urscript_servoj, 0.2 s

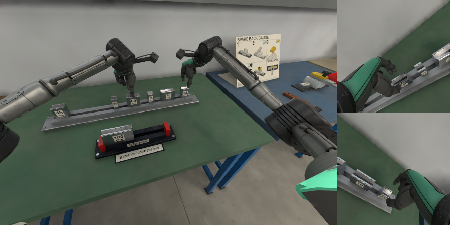R joints 69 45 -43 78 51 -74 20, 665 -315 119, 1 0 -100, 100 0 1, 29, tips 15 16 124, 15 77 126, 7 43 74, -10 40 66, -22 39 59. L joints 92 4 -78 59 48 -74 56, 667 -50 114, 1 0 -100, -100 1 -1, 40, tips 15 -19 124, 24 -73 126, 6 -74 125, -10 -40 66, -22 -39 59. Torso joints 228. Base. Camera 146 -29 445, 69 -27 -67, -33 -94 5
servoj([1.2084, 0.7859, -0.7455, 1.3671, 0.8885, -1.2906, 0.3518]) # right
rq_move(178) # right
set_thumb([0.015, 0.016, 0.124]) # right
set_index([0.015, 0.077, 0.126]) # right
set_middle([0.007, 0.043, 0.074]) # right
set_ring([-0.010, 0.040, 0.066]) # right
set_little([-0.022, 0.039, 0.059]) # right
servoj([1.6008, 0.0646, -1.3612, 1.0226, 0.8363, -1.2924, 0.9705]) # left
rq_move(150) # left
set_thumb([0.015, -0.019, 0.124]) # left
set_index([0.024, -0.073, 0.126]) # left
set_middle([0.006, -0.074, 0.125]) # left
set_ring([-0.010, -0.040, 0.066]) # left
set_little([-0.022, -0.039, 0.059]) # left
set_torso([0.228])
set_base([0.000, 0.000, 0.0000])

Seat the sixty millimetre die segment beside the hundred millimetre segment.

servoj([1.5681, 0.0601, -1.3811, 1.0129, 0.8145, -1.2572, 0.9870]) # left
rq_move(171) # left
set_thumb([0.015, -0.023, 0.124]) # left
set_index([0.024, -0.066, 0.126]) # left
set_middle([0.006, -0.069, 0.125]) # left
set_little([-0.021, -0.039, 0.059]) # left
set_base([0.000, 0.000, 0.0001])
